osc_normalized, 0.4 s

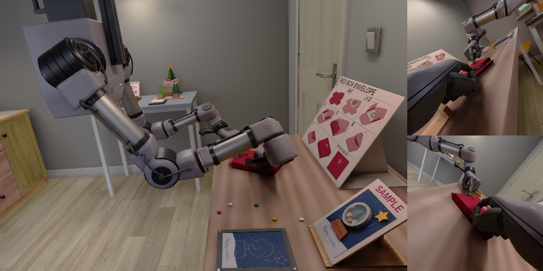R 524 -86 10, -5 34 -94, 11 94 33, 0, tips 33 78 95, 26 110 121, 5 40 64, -11 38 59, -27 37 54. L 472 116 -7, 19 -46 -87, -38 78 -50, 0, tips 32 -78 94, 26 -107 123, 5 -40 64, -11 -38 59, -27 -36 54. Base. Camera 315 -911 456, 3 94 -33, 99 -7 -10

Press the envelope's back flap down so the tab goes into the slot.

[0.000, 0.000, 0.000, 0.000, 0.000, 0.000, 1.00, 0.000, 0.000, 0.000, 0.000, 0.000, 0.000, 0.000, 0.000, 0.000, 0.000, 0.000, 0.000, 0.000, 0.000, 0.000, 0.003, 0.004, 0.045, 0.000, 0.000, 0.000, 1.00, 0.000, 0.000, 0.000, 0.001, -0.012, -0.006, 0.000, 0.000, 0.000, 0.000, 0.000, 0.000, 0.000, 0.000, 0.000, 0.000, 0.000, 0.000]
